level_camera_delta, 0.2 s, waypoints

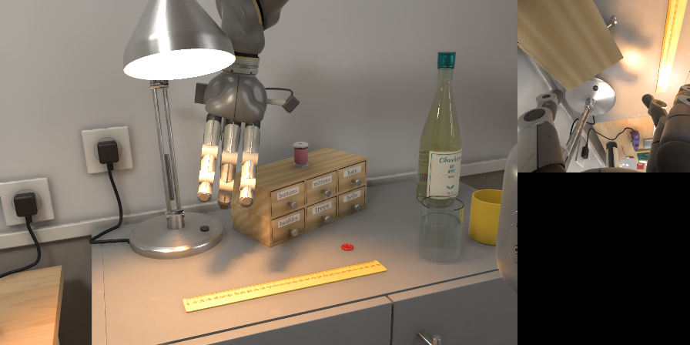R -66 268 806, -18 98 -1, 4 0 -100, 142, tips 0 -84 177, 30 124 158, 0 81 179, -30 124 157. Camera 392, -1 31 95, 100 4 0

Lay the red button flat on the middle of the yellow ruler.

R564445478500500500473t500512499i500500500m500483499r500500500
